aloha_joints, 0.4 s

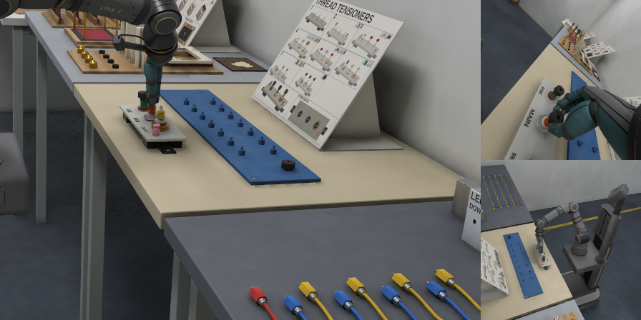R joints 86 42 91 108 -8 60 -69, 427 2 72, 0 0 -100, 29 96 0, 18, tips 12 24 104, 21 54 105, 6 54 105. Torso joints 438. Base. Camera 35 -1536 470, 34 89 -31, 94 -33 8
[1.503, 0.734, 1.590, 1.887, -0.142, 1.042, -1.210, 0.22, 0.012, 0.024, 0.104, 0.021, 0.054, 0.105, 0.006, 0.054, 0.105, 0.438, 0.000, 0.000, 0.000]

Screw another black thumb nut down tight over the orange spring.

[2.245, 0.363, 2.213, 2.242, -0.084, 0.519, -0.364, 0.04, 0.015, 0.040, 0.099, 0.019, 0.045, 0.102, 0.005, 0.046, 0.102, 0.439, 0.000, 0.000, 0.000]
